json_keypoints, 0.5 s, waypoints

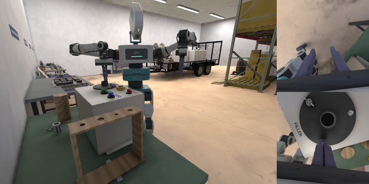R 341 -269 329, 0 0 -100, 6 -100 0, 2. L 462 290 388, 0 0 -100, 95 -33 0, 47. Base. Camera 1362 -122 522, -95 10 -28, 11 99 -2
{"right": {"points": [340.6, -268.3, 448.5, 339.9, -257.4, 328.5, 341.3, -279.7, 328.5]}, "left": {"points": [462.3, 290.5, 508.4, 493.9, 279.5, 388.5, 431.0, 301.3, 388.3]}, "base": [0.0, 0.0, 0.000]}

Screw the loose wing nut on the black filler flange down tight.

{"right": {"points": [340.9, -268.9, 448.4, 348.7, -264.1, 328.3, 332.2, -275.4, 328.5]}, "left": {"points": [462.1, 290.2, 508.4, 493.8, 279.3, 388.5, 430.9, 301.1, 388.4]}, "base": [0.1, 0.1, 0.000]}
